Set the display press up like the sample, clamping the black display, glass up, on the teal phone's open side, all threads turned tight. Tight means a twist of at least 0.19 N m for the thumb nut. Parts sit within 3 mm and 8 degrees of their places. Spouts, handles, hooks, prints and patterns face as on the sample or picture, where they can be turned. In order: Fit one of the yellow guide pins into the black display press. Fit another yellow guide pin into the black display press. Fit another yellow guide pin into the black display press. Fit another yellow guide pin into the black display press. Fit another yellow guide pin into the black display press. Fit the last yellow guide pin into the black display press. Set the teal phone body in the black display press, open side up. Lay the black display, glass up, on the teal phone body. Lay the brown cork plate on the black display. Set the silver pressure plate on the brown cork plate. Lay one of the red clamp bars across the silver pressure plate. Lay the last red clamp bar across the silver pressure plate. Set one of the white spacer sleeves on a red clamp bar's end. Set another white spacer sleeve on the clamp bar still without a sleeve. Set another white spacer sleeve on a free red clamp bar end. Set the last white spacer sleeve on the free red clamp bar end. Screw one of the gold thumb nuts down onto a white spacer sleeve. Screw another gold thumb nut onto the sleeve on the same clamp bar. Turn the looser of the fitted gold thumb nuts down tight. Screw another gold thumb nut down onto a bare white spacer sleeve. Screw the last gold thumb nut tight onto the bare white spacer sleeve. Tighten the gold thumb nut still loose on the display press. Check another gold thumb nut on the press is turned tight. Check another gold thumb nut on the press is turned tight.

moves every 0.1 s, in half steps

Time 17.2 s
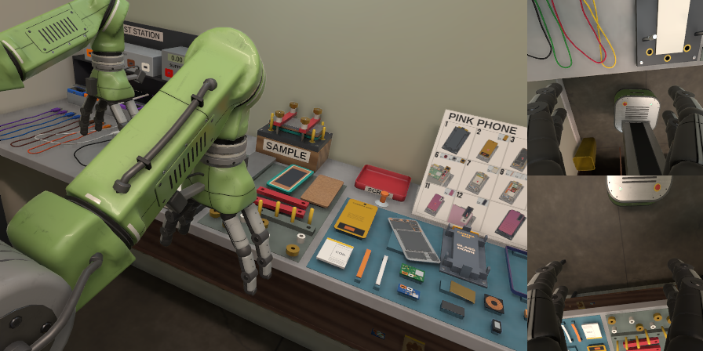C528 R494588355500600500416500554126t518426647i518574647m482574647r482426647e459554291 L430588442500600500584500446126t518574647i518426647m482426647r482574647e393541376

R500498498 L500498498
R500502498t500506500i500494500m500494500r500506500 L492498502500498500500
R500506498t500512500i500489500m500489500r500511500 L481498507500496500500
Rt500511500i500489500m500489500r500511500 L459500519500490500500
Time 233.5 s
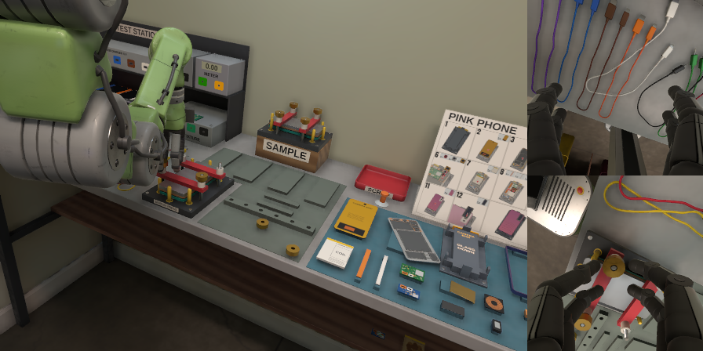C528 R458604453500600500485500599034t518475647i518525647m482524647r482476646e456564379 L369588517500600500600500495126t518574647i518426647m482426647r482574647e371539441

R495498514500384500500
R490498511500384502500
R486498510500384502500
R485498506500384500500
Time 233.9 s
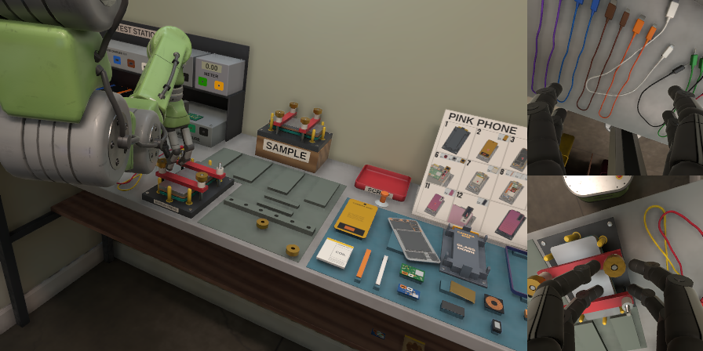C528 R456604456500600500417500555034t518475647i518525647m482525647r482476646e455561381 L369588517500600500600500495126t518574647i518426647m482426647r482574647e371539441

R484498502502384500500
R483498498502384500500
R483500496500384500500
R483498492500382500500
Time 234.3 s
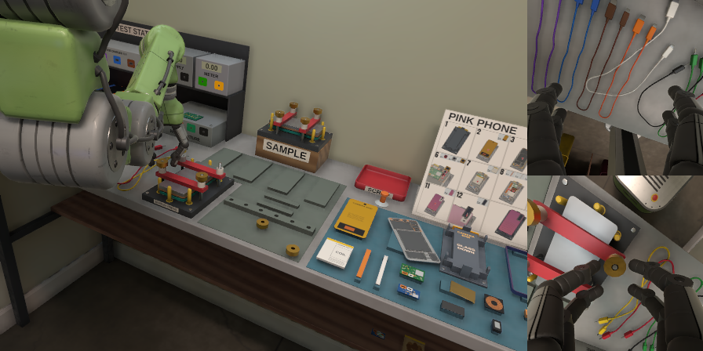C528 R453604457500600500403500475034t518475647i518525647m482525647r482476646e454558381 L369588517500600500600500495126t518574647i518426647m482426647r482574647e371539441

R484498487500384500500
R488498485500384500500
R489498482500384500500
R493498481500382500500
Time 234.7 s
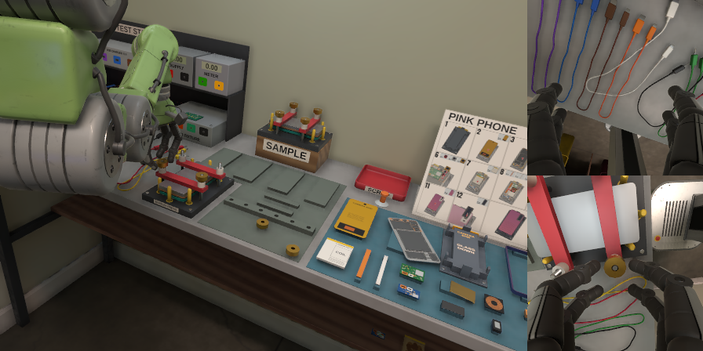C528 R450604454500600500454500411034t518475647i518525647m482525647r482476646e453555378 L369588517500600500600500495126t518574647i518426647m482426647r482574647e371539441

R497498480500382500500
R501500479500384500500
R503500479500384500500
R508500482500384500500
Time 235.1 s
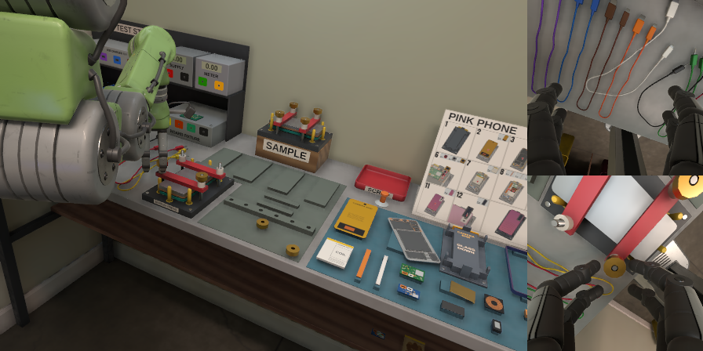C528 R449604451500600500536500407034t518475647i518525647m482525647r482476646e453553374 L369588517500600500600500495126t518574647i518426647m482426647r482574647e371539441

R510498483500384500500
R515498486500384500500
R515498488500384500500
R516500492500384500500
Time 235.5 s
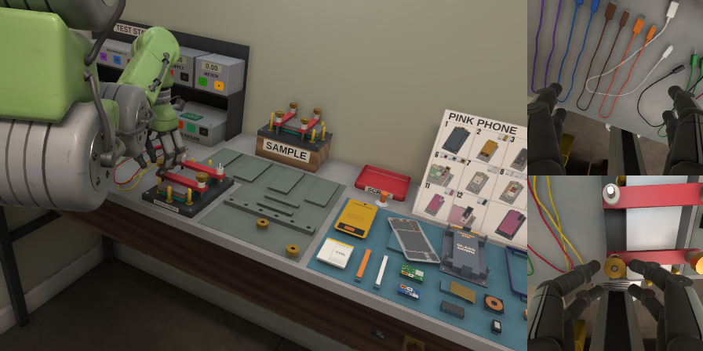C528 R452604448500600500593500465034t518475647i518525647m482525647r482476646e454549371 L369588517500600500600500495126t518574647i518426647m482426647r482574647e371539441

R517500496500392500500
R512498497500432500500
R505498497500472500500
hold
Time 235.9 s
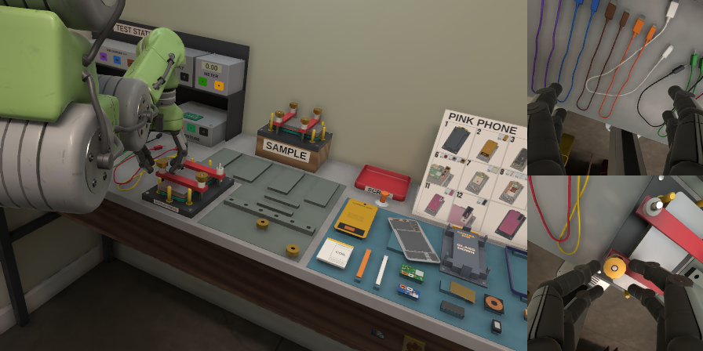C528 R454604448500600500599500516034t518475647i518525647m482525647r482476646e455547370 L369588517500600500600500495126t518574647i518426647m482426647r482574647e371539441

hold
R501498498500496500500t500504500i500497500m500496500r500502501e501508504
R501498498500492500500t500510500i500491500m500491500r500507501e501508504
R501498498500496500500t500513500i500488500m500487500r500511501e501504504
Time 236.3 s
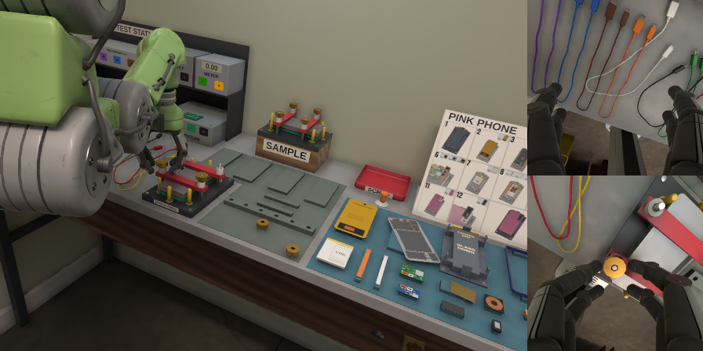C528 R454604448500600500598500519028t518479647i518522647m482522647r482478647e455548371 L369588517500600500600500495126t518574647i518426647m482426647r482574647e371539441

R500498498500504500500t500505498i500494498m500494498r500506498e501500504
R500500498500510500500t500516492i500478490m500480490r500521490e500502502
R499500496500516500500t500528484i500462477m500467479r500533479e499504502
R493498498500550500500t500534480i500455470m500463474r500537474
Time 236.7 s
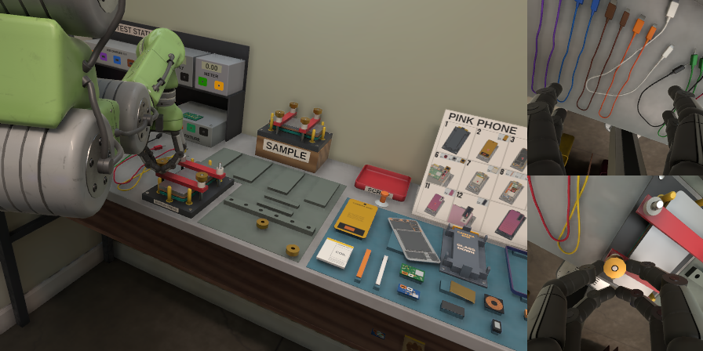C528 R454604448500600500599500513021t518482646i518519646m482505641r482494641e455548371 L369588517500600500600500495126t518574647i518426647m482426647r482574647e371539441

R487496499500588500500t500533481i500456471m500471480r500529480
R486496501502608500500t500534481i500455471m500470479r500530480
R484496504502612500500
R487496507502610500500
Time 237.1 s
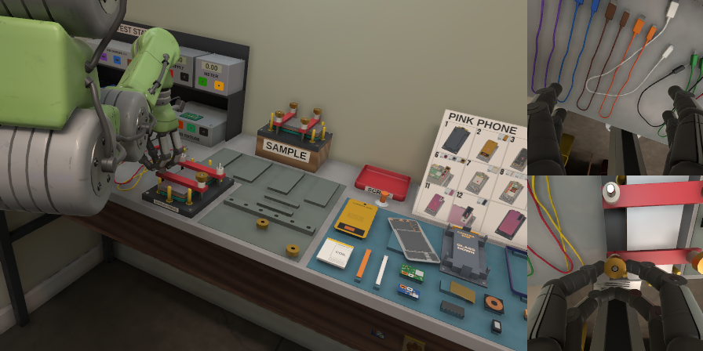C528 R451605449500600500584500446019t518483646i518518646m482504641r482495641e454552372 L369588517500600500600500495126t518574647i518426647m482426647r482574647e371539441

R490496511500610500500
R493496512500612500500
R495496514500612500500
R497496513502612500500
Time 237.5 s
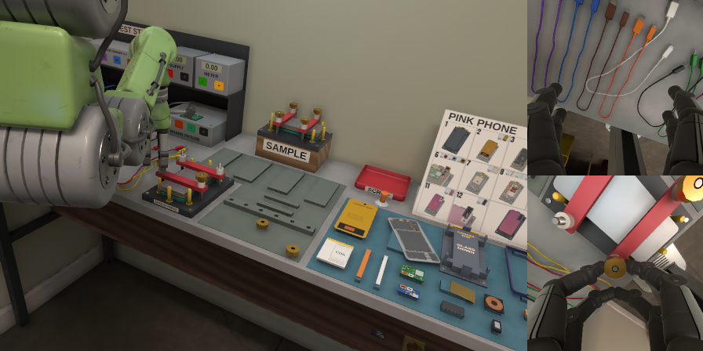C528 R449605452500600499520500402019t517483646i518518646m482504641r482495641e453556376 L369588517500600500600500495126t518574647i518426647m482426647r482574647e371539441

R501496514502610500500
R505496513500610500500
R507496513500610500500
R511496512500612498500
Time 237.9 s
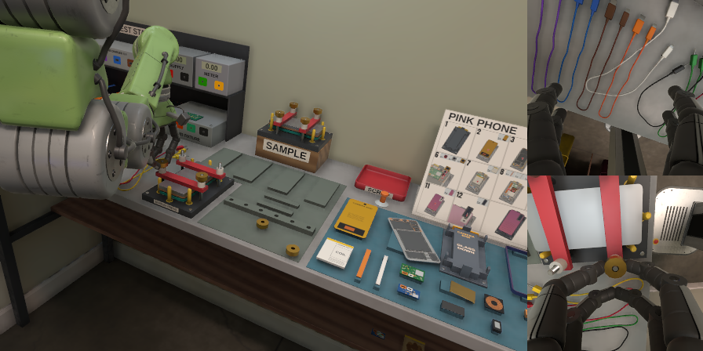C528 R450605455500600500444500417019t518483646i518518646m482504641r482495641e453559379 L369588517500600500600500495126t518574647i518426647m482426647r482574647e371539441

R513496509500612498500
R514496507500612500500
R517496502502612500500
R516496500502610500500
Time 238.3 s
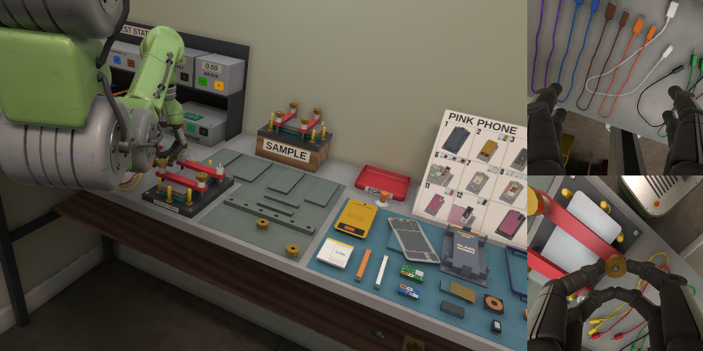C528 R453605457500600500401500484019t518483646i518518646m482504641r482495641e454562382 L369588517500600500600500495126t518574647i518426647m482426647r482574647e371540441

R516496498500604500500
R510496498500566500500
R503496497500526500500
hold
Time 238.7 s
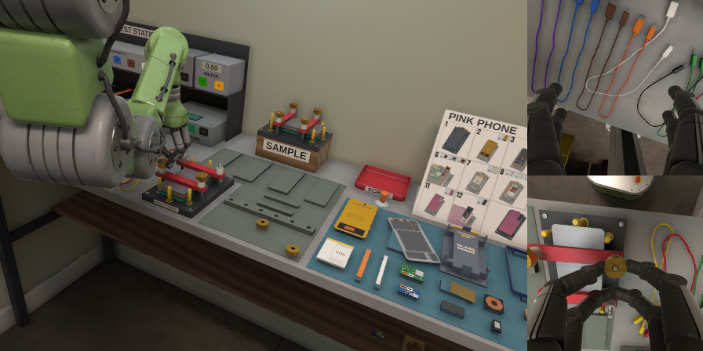C528 R455605456500600500405500532019t517483646i518518646m482504641r482495641e455564382 L369588517500600500600500495126t518574647i518426647m482426647r482574647e371539441

R500496500500500500500
R502496500500504500500
R503496497500530500500
R507496494500556500500i499455470e504498499
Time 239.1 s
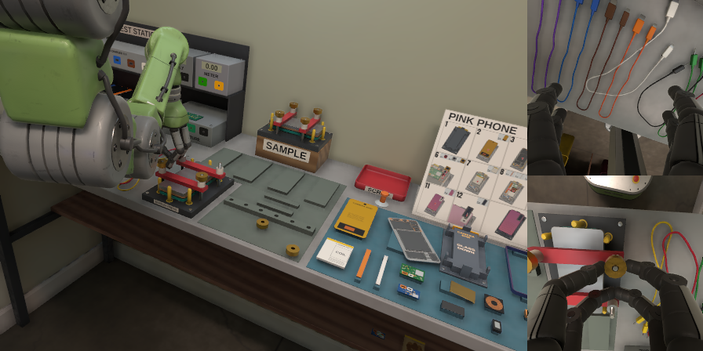C528 R456605456500600500408500540019t517483646i518518646m482504641r482495641e455564382 L369588517500600500600500495126t518574647i518426647m482426647r482574647e371539441

R511496493500570500500t501533481i499455470
R508496492500568500500i499455470
R507496494500544500500i498455470
R501496498500518500500i498455470
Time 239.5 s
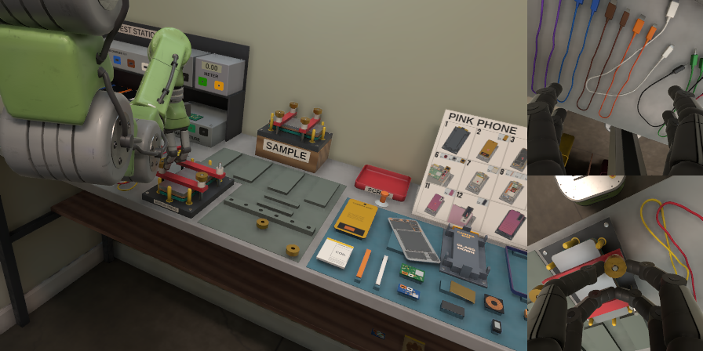C528 R457605455500600500433500575019t517483646i518518646m482504641r482495641e456565381 L369588517500600500600500495126t518574647i518426647m482426647r482574647e371539441

Ri498455470
Ri498456471
R501496498500506500500i498456471
R504496493500546500500i498456471
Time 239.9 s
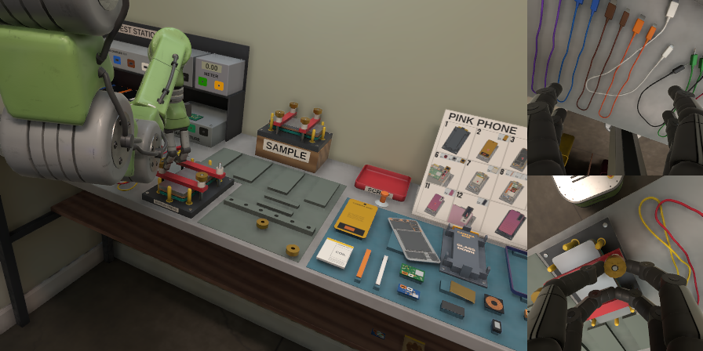C528 R457605455500600500436500577019t517483646i518518646m482504641r482495641e456565381 L369588517500600500600500495126t518574647i518426647m482426647r482574647e371539441

R507496488500580500500i498455470e503506495
R505496488500564502500i498456470e503502495
R502496493500528500500t502533481i498456471e502498500
Ri498456470
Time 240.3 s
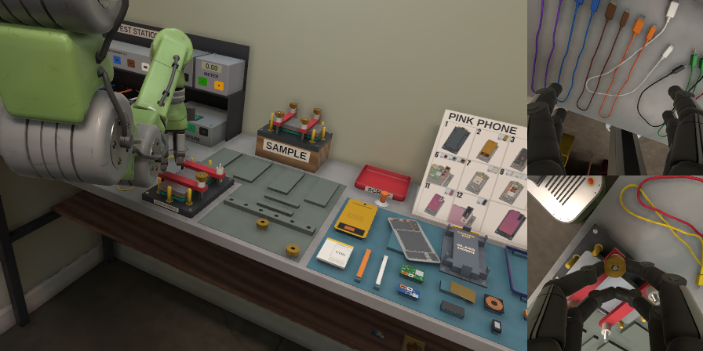C528 R458605454500600500470500595018t517483646i518518646m482504641r482495641e456566380 L369588517500600500600500495126t518574647i518426647m482426647r482574647e371539441

Ri498456470
R500496498500508502500i498456470
R500496492500546502500i498456470
R500496485500580500500i497456471
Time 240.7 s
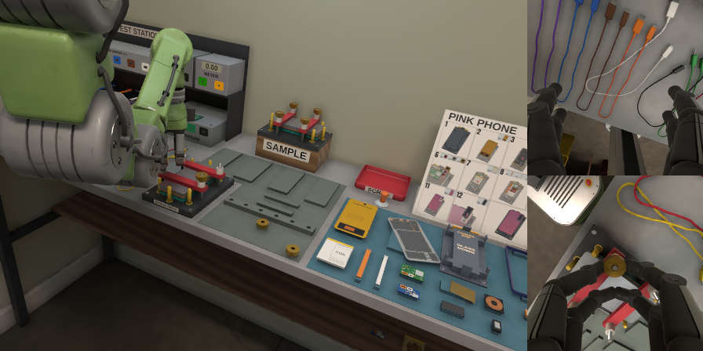C528 R458605453500600500481500598018t518483646i518517645m482504641r482495641e456567380 L369588517500600500600500495126t518574647i518426647m482426647r482574647e371539441

R501496487500564500500i497456471
R499496494500528500500i497456471
Ri497456470e500480494
R500496498i497456471e500478494
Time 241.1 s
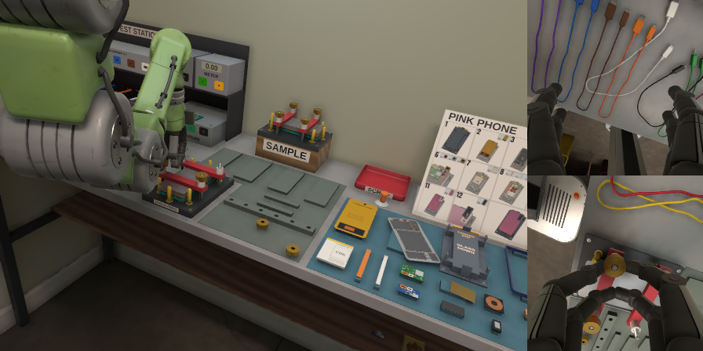C528 R458605452501600499509500600018t518483646i518517645m482504641r482495641e456568379 L369588517500600500600500495126t518574647i518426647m482426647r482574647e371539441

Ri497456471e503484495
Ri497456471
Ri497456471e501488496
Ri497456470
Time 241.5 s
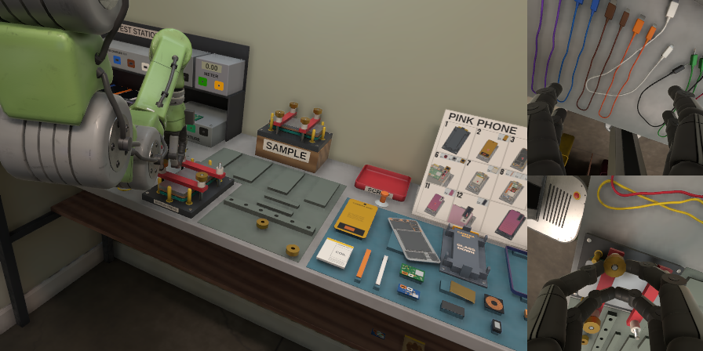C528 R458605452501600499508500600018t518483646i518517645m482504641r482495641e456566379 L369588517500600500600500495126t518574647i518426647m482426647r482574647e371539441

Ri497456471
Rt501526487i497464480m500477485r500524485
R500496498500506502500t500509497i499487495m500491496r500509496
R499496496500510502500t500499500i500500501m500500501r500500501
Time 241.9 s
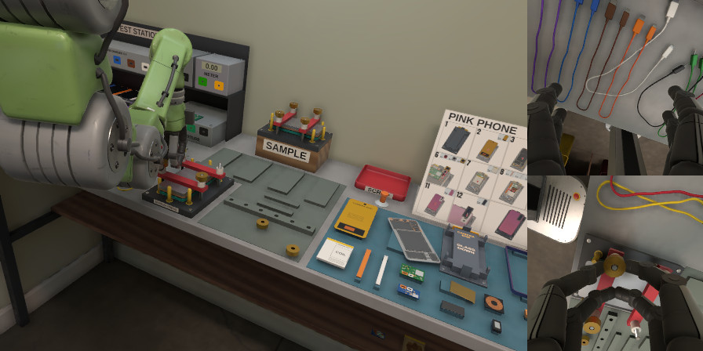C528 R458605452500600500510500599020t517482646i518518646m482505642r482494642e456566379 L369588517500600500600500495126t518574647i518426647m482426647r482574647e371539441

R499496496500510500500t501499500i500501500m500501500r500499500
R501498496500508500500t501499499i500502499m500501499r500499499
R501500496500506500500t501499499i500502499m500501499r500499499
R501496496t500495500i500505500m500508501r500492501
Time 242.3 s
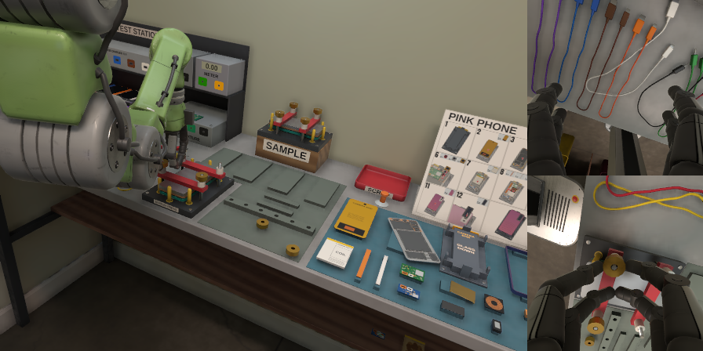C528 R458604452500600500515500599025t518479646i518520646m482507641r482492642e456566378 L369588517500600500600500495126t518574647i518426647m482426647r482574647e371539441

R501484498500494500500t501494500i500506500m500513503r500488503
R504472499500480500500t501496501i500504501m500514504r500487504
R510472499500448500500t501499500m500511503r500490503
R515478502500418500500m500507502r500494502
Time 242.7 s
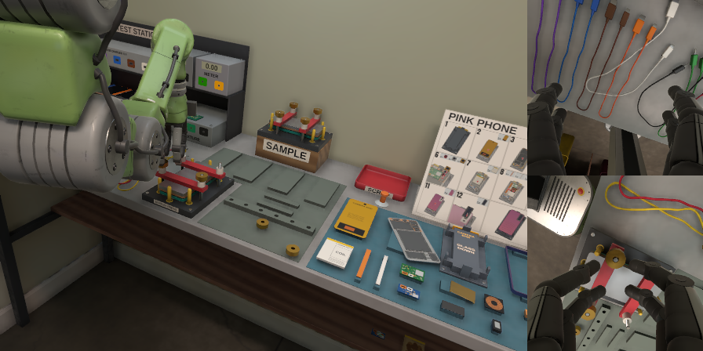C528 R460600452500600500490500599035t519475647i518525646m482521645r482479646e456563379 L369588517500600500600500495126t518574647i518426647m482426647r482574647e371539441

R515488502500398500500t500501500r500496501
R513494503500390500500
R511498501500386500500
R508500500500386500500
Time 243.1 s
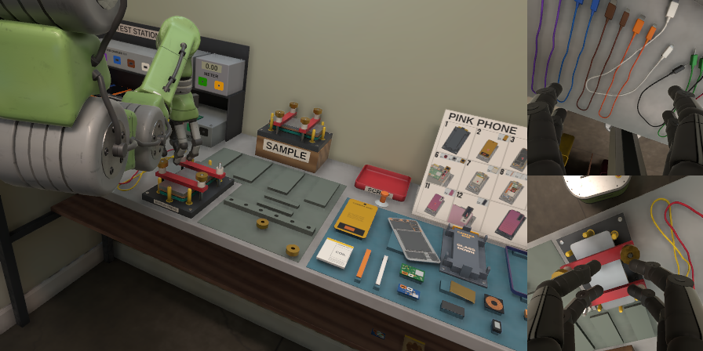C528 R462599453500600500422500562034t519475647i518525647m482524646r482476646e457558379 L369588517500600500600500495126t518574647i518426647m482426647r482574647e371539441

R505500497500386500500
R502498493500386500500
R503498489500386500500
R502498485500386500500
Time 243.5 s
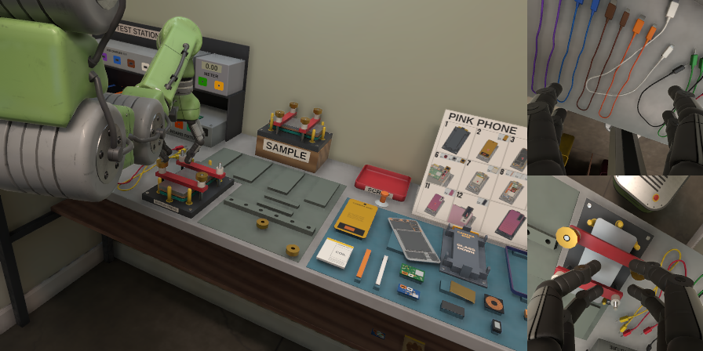C528 R463599452500600500401500485034t519475647i518525647m482524646r482476646e458555378 L369588517500600500600500495126t518574647i518426647m482426647r482574647e371539441

R503498481500386500500
R505498478500386500500
R508498475500386500500
R510500475500386500500
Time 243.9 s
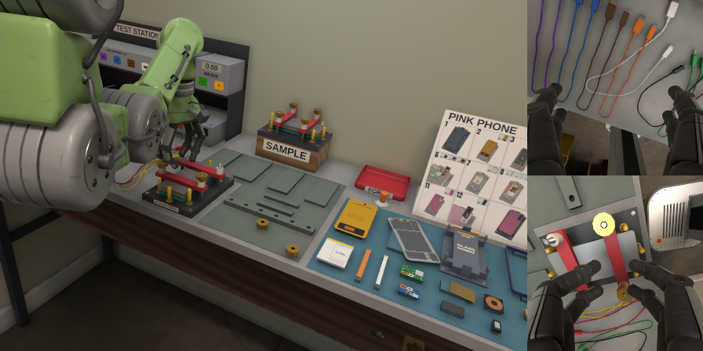C528 R464599448500600500444500417034t519475647i518525647m482524646r482476646e458552373 L369588517500600500600500495126t518574647i518426647m482426647r482574647e371539441

R514500472500386500500
R517498471500386500500
R521498470500386500500e504496476
R523498469500386500500e505506480
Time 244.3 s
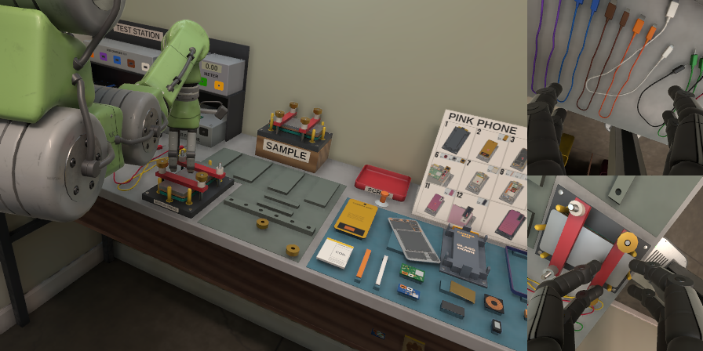C528 R468599443500600500522500403034t519475647i518525647m482524646r482476646e458550367 L369588517500600500600500495126t518574647i518426647m482426647r482574647e371539441

R526500471500386500500e506508482
R530500472500384500500e506506484
R533500475500386500500e507504488
R534498479500390498500e508502490
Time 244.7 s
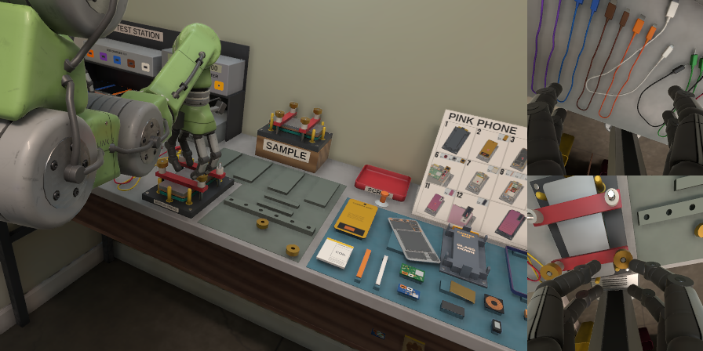C528 R474599438500600500587500450034t519475647i518525647m482524646r482476646e460551363 L369588517500600500600500495126t518574647i518426647m482426647r482574647e371539441

R529498482500406498500e507502494
R523500486500428500500e505500497
R515508492500458500500e504500499
R507514496500484500500e502504501
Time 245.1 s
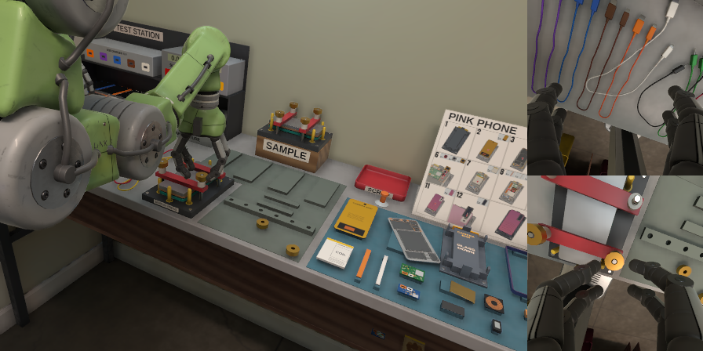C528 R478600436500600500600500492034t519475647i518525647m482524646r482476646e461552362 L369588517500600500600500495126t518574647i518426647m482426647r482574647e371539441

R501524498e500514502 Le500500502
R500526498
R500516498
hold
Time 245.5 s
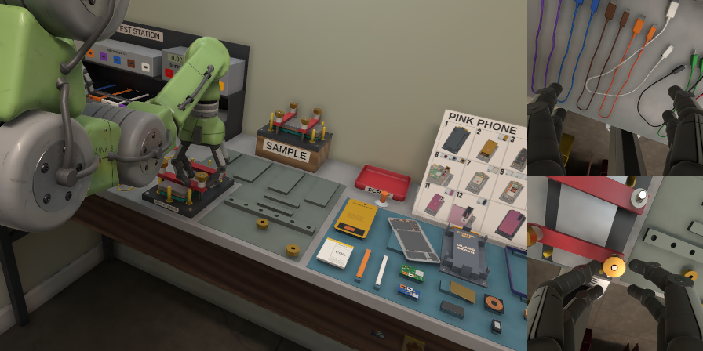C528 R478604436500600500600500492034t519475647i518525647m482524646r482476646e461554361 L369588517500600500600500495126t518574647i518426647m482426647r482574647e371539441

hold
R499500496
Rt500503500i500497500m500499500r500502500
Rt500508500i500492500m500493500r500508500
Rt500512500i500488500m500489500r500511500
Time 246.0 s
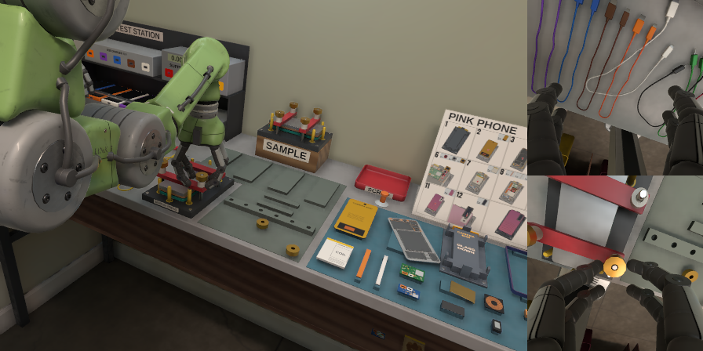C528 R478604436500600500600500492025t519480647i518521647m482521646r482480646e461554361 L369588517500600500600500495126t518574647i518426647m482426647r482574647e371539441

R500498498500504500500t500510500i500489500m500489500r500511500
R500498498500508500500t500506497i500491496m500494497r500507497
R501500498500510500500t500518490i500472486m500479489r500521488
R500500498500516500500t500530482i500457472m500467477r500534476
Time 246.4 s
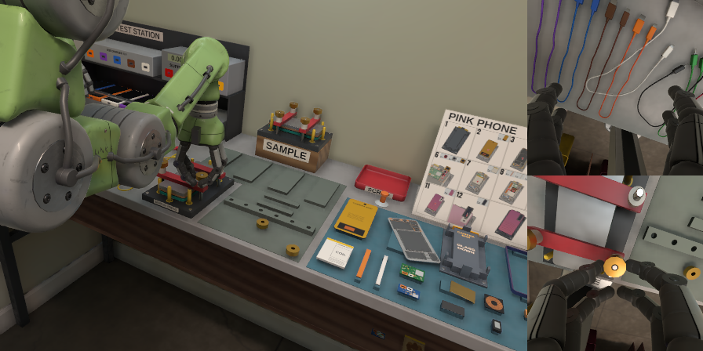C528 R478604436500600500599500486021t519481646i518519646m482506641r482494641e461554362 L369588517500600500600500495126t518574647i518426647m482426647r482574647e371539441

R494498500500552500500t500533481i500456470m500468478r500532477
R486498503500592500500t500535480i500454470m500471480r500529480
R485498506502612500500t500534481i500455471m500471481r500529481
R488496509502616500500
